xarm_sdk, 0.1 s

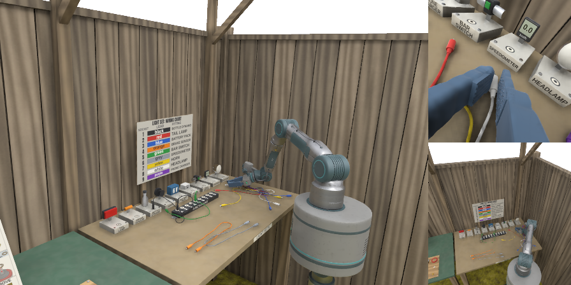R 689 -306 868, 88 29 -37, 35 -93 12, 10. Base. Camera -196 1503 1619, 48 -85 -23, -87 -50 5
arm.set_servo_cartesian([689.4, -306.4, 867.9, 161.7, -67.3, 37.9])
arm.set_gripper_position(96)
base.move(0.0, 0.0, 0.0)

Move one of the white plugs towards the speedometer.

arm.set_servo_cartesian([689.3, -305.8, 859.6, 160.8, -67.0, 36.2])
arm.set_gripper_position(51)
base.move(-0.1, 0.1, 0.0)
